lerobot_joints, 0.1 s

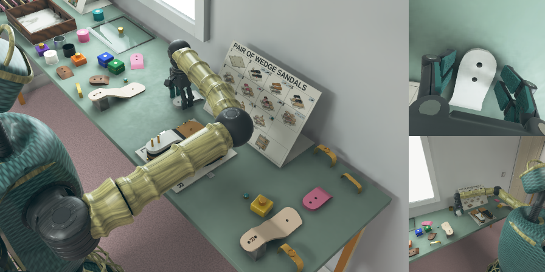R joints 98 13 83 85 -82 -85 82, 769 139 21, 0 0 -100, 18 98 0, 77. Torso joints 475. Base. Camera -117 -883 1138, 50 51 -70, 71 -70 0
{"j1.pos": 97.6, "j2.pos": 13.0, "j3.pos": 82.9, "j4.pos": 85.0, "j5.pos": -82.0, "j6.pos": -85.2, "j7.pos": 81.6, "grip.pos": 69, "t1.pos": 475.1, "forward.pos": 0.0, "left.pos": 0.0, "turn_left.pos": 0.0}

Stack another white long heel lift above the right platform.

{"j1.pos": 97.5, "j2.pos": 13.0, "j3.pos": 82.8, "j4.pos": 85.0, "j5.pos": -82.1, "j6.pos": -85.0, "j7.pos": 81.7, "grip.pos": 69, "t1.pos": 475.0, "forward.pos": 0.0, "left.pos": 0.0, "turn_left.pos": 0.0}
